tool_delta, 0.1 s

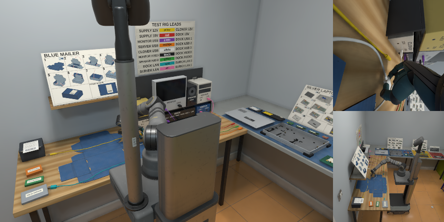R -153 741 1257, 54 82 -20, 35 0 94, 4, tips 14 27 90, 16 51 91, 5 36 58. Base. Camera 753, 0 40 92, 100 1 0

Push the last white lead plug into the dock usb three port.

R488468477500500500496t502510494i501488494m500500498 B500500500
